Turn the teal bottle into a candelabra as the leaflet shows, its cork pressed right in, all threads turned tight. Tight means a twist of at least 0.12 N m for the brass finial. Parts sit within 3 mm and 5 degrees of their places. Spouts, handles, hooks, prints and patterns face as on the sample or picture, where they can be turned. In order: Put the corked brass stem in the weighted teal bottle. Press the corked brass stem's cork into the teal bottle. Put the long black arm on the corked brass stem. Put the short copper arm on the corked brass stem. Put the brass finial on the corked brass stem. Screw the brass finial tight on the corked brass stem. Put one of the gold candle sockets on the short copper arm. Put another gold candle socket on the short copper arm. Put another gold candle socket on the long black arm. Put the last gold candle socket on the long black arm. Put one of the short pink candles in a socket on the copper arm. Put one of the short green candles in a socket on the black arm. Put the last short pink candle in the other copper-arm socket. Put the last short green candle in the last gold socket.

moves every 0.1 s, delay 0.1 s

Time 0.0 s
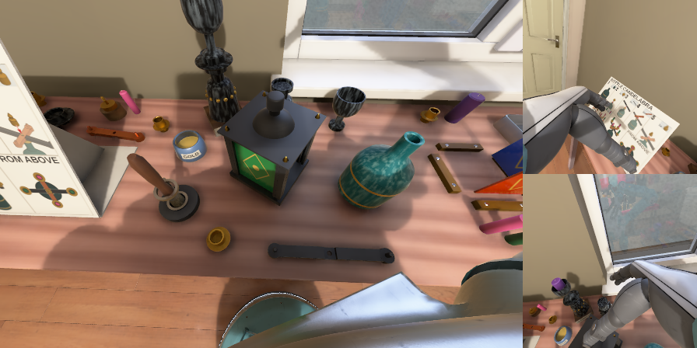C558 R529498307425566512533520592096t515488623i521606624m504606625e622490259 L403510241534556576592496462096t515512623i521394624m504394625e406530139 E481559

hold
R500498499 L500498499e502497498
R501492498e500490492 L501492498e506489494
R501485497501500500500e500481486 L501485498501500500500e508479491
R501479497e499474484 L501479498e507471490
R501474498e498470484 L500474498e504467491
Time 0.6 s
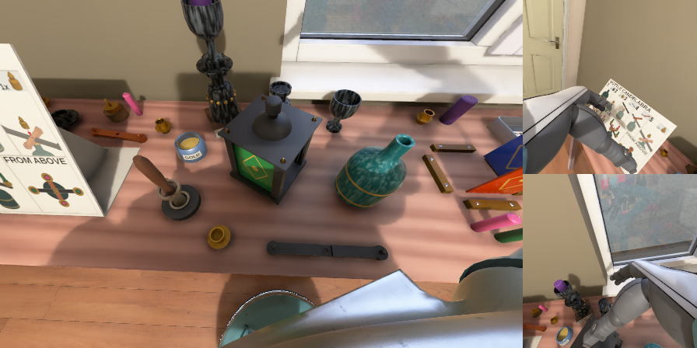C558 R529498309425565513533519592096t515488623i521606624m504606625e621490258 L403509243534555576592497461096t515512623i521394624m504394625e407530139 E481559

R500473500e497469486 L500473499e502466493
R500477500e498472489 L500478500e501470494
R500480500e499474490 L500481500e500473494
R500480500e499474490 L500480500e500473494
R500480500e499474491 L500480500e499473494
